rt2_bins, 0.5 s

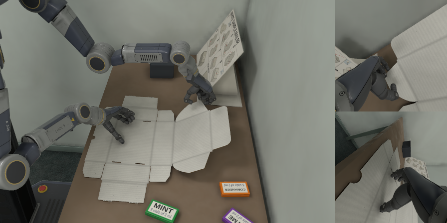R 387 44 17, 65 -1 -76, 6 100 4, 92, tips 16 -8 124, 21 100 126, 4 100 125, -12 100 122, -28 100 105. L 658 150 79, -15 -3 -99, -97 -17 15, 27, tips 16 -17 107, 17 -75 106, 6 -44 75, -10 -40 66, -21 -39 60. Base. Camera 563 -931 895, -2 78 -62, 100 5 4

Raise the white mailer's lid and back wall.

0 128 128 128 128 128 128 53 127 128 129 127 127 128 128 128 128 128 128 128 128 128 128 110 128 157 128 128 128 188 128 128 128 127 120 131 128 128 128 128 128 128 128 128 128 128 128 128
